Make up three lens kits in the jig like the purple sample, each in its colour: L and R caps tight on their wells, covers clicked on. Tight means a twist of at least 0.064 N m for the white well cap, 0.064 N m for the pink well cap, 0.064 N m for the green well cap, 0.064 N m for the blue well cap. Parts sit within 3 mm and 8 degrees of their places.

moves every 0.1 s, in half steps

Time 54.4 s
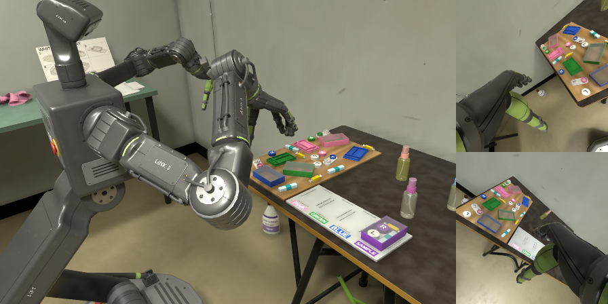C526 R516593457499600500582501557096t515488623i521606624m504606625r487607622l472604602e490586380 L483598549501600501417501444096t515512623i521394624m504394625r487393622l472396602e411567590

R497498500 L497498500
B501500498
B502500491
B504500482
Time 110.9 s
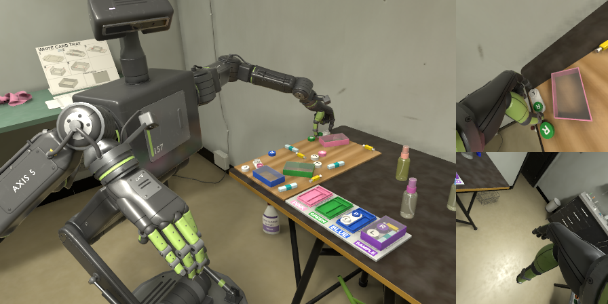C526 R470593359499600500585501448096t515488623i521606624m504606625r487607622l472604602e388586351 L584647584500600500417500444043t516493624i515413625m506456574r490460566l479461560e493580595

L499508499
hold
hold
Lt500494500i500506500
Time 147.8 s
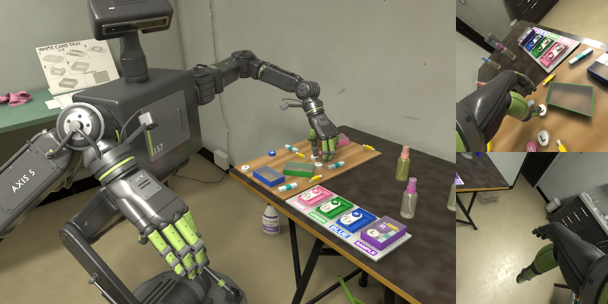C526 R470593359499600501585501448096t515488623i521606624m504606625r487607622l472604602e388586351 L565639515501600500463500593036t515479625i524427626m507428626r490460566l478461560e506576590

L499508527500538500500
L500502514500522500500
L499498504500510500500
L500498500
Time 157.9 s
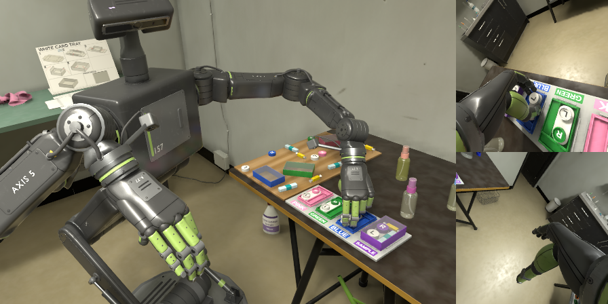C526 R470593358499600501585501448096t515488623i521606624m504606625r487607622l472604602e388586351 L566646441501600501507499600032t515476624i524429625m506430625r490460562l479460555e547583535

L499496501499430499500l500501504
L496498501499432501500r500500502e496512513
L497498500499428501500e493548507
L500500503500418500500e490574496
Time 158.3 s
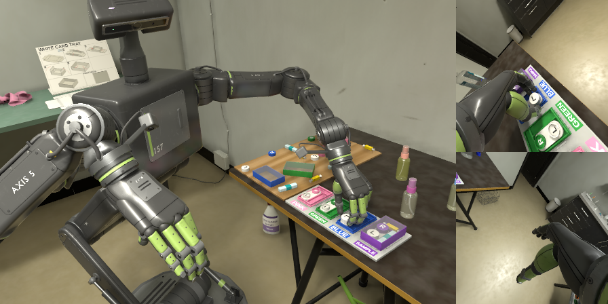C526 R470593358499600501585501448096t515488623i521606624m504606625r487607622l472604602e388586351 L565646441500600500458500591033t515477624i524429625m507430625r490460565l478461559e547585538

L501498501500410500500e491574475
L501498501500408500500
L501500501500414497500t500497500i500504500m500504500
L500500500500446497500t500496500m500505500
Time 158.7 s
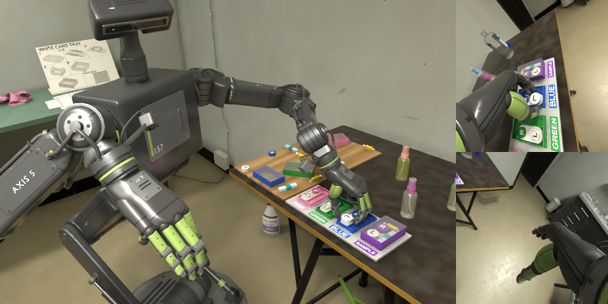C526 R470593358499600501585501448096t515488623i521606624m504606625r487607622l472604602e388586351 L566645441500600499415500553033t515477624i524429625m507430625r490460566l478461559e546596531

L499500501501480499500i500505500m500505500
L500498503t500497500i500505500m500505500
Lt500497500i500505500m500505500
L500498503500500500500t500502500i499500500m500502500
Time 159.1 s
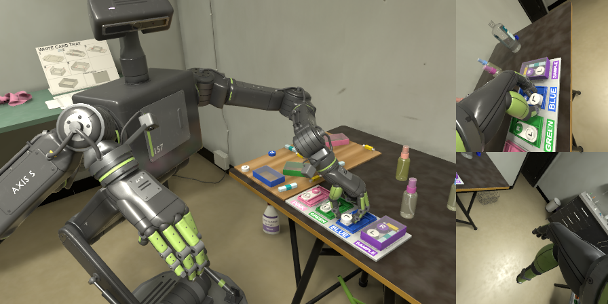C526 R470593358499600501585501448096t515488623i521606624m504606625r487607622l472604602e388586351 L566646441501600500408501538024t515474624i524435626m507436626r490460566l478461559e546597529

Lt500495499i499502499m500502499
Lt501487497i499505498m500504498r500500497l501499498
L499498501500504500500t501484496i500506498m499505497
L499500501500532500500r500500497l501499497
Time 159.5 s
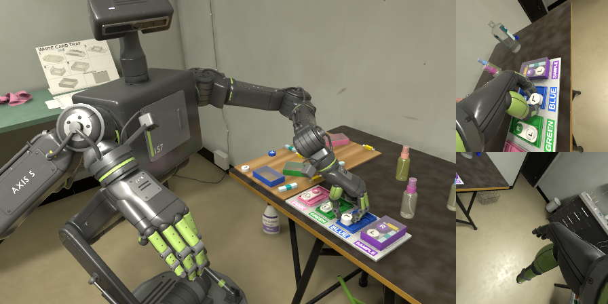C526 R470593358499600501585501448096t515488623i521606624m504606625r487607622l472604602e388586351 L566646441501600500408501539022t515472624i524435625m506437625r490460563l479460558e546597529

L499500501500564500500t501486496i499508498m500506497r500500497
L500498503499580501500t501485496m500507498l500500498e499470547
L500496503499586501500i499509498r500500497l500500498
L500496503499584501500r500500497l500500498
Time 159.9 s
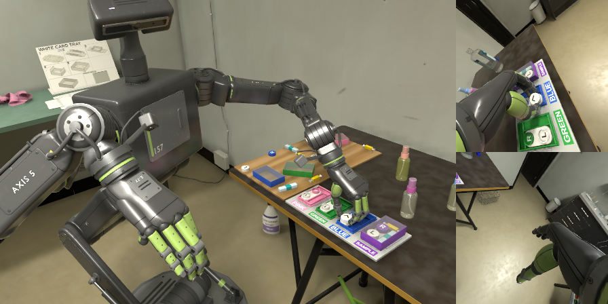C526 R470593358499600501585501448096t515488623i521606624m504606625r487607622l472604602e388586351 L566646441501600500441500581021t515472624i524435625m506437625r490460561l479460555e545592538

L500498500500580500500t501484496l500499498
L500498500500576500500r500499498l500499498
L500498500497576500500
L500496500497578500500r500499498l500499498
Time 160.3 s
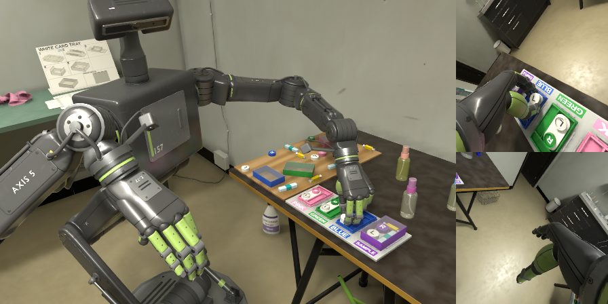C526 R470593358499600501585501448096t515488623i521606624m504606625r487607622l472604602e388586351 L566646441500600501487499599021t515472624i524436625m506437625r490459558l478459553e546591537

L499498501500576500500t501488497i498506498m500505498
L497498500500550500500t500496499i499502499m500502499r499500500l501500500
Lt500501500i500499500m500499500r500500501l500501501
Lt500503500i501497500m500497500
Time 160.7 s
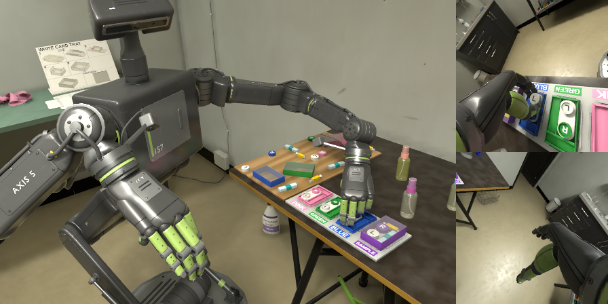C526 R470593358499600501585501448096t515488623i521606624m504606625r487607622l472604602e388586351 L566646441500600500530500595023t515473624i524435625m506437625r490459557l479459552e546593532

Lt500505500i501495500m500495500
Lt500505500i500495500m500492500r500502503l500500502
Lt500502500m500495500r500501506l501502503
Li499499500l501501505
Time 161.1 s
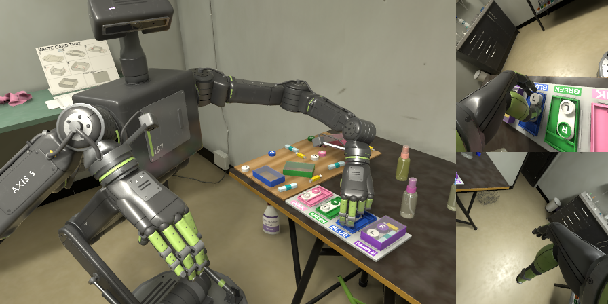C526 R470593358499600501585501448096t515488623i521606624m504606625r487607622l472604602e388586351 L566646441501600500530500595034t515478624i524429625m506429625r491460560l478460554e546593532

L500498503500496500500
L500496503500468500500r500500502l500500504
L500496503500438500500r500500502l500500502e496482538
L499496504499424499500
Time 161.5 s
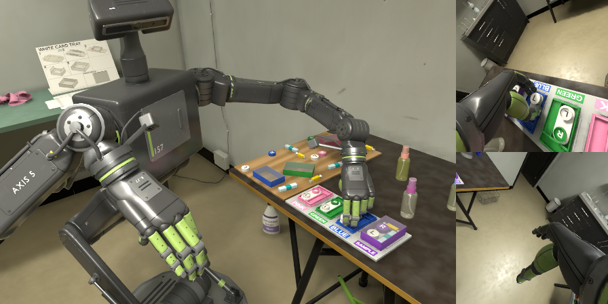C526 R470593358499600501585501448096t515488623i521606624m504606625r487607622l472604602e388586351 L566646441501600501507499600034t515478624i524429625m506429625r491460565l479461559e546591536

L497496503499424499500r500500502e492506528
L497498500500424500500e487542510
L499500499500416500500e483568494
L500498500500406500500e480582475
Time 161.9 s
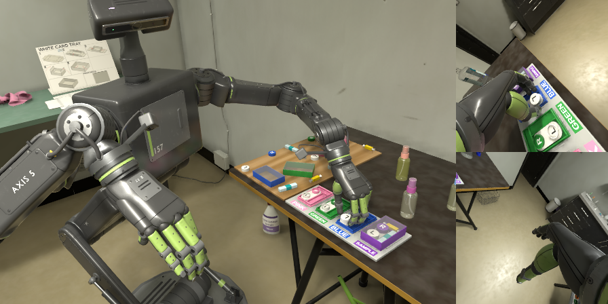C526 R470593358499600501585501448096t515488623i521606624m504606625r487607622l472604602e388586351 L566646441501600500452500588034t515478624i524429625m506429625r491460566l479461559e544598538

L500498503499402499500
L500500503500408500500
L501500501500430500500t500495500i500505500m500505500
L500500500501466499500
